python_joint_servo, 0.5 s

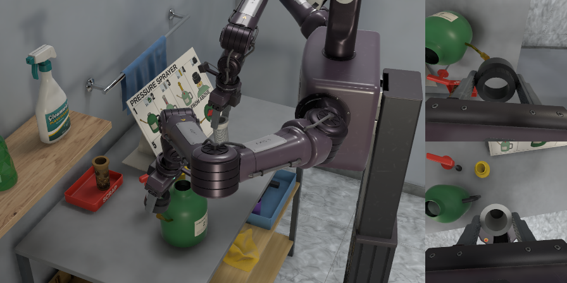R joints 120 45 -119 135 -72 2 15, 373 -168 1085, 15 -4 -99, -33 -94 -1, 53. L joints 107 52 -115 119 -64 -10 137, 472 181 1053, 28 -8 -96, 30 95 1, 66. Torso joints 850. Base. Camera 77 1443 2220, 16 -79 -60, -98 -20 1
right.servo_j([2.098, 0.779, -2.071, 2.349, -1.261, 0.027, 0.269])
right.gripper.move(0.053)
left.servo_j([1.862, 0.910, -2.001, 2.086, -1.116, -0.171, 2.400])
left.gripper.move(0.066)
torso.move(0.850)
base.move(0.000, 0.000, 0.000)

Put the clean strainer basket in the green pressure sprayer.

right.servo_j([2.099, 0.575, -1.968, 2.224, -1.199, 0.091, 0.020])
right.gripper.move(0.044)
left.servo_j([1.861, 0.911, -2.001, 2.086, -1.115, -0.172, 2.399])
left.gripper.move(0.056)
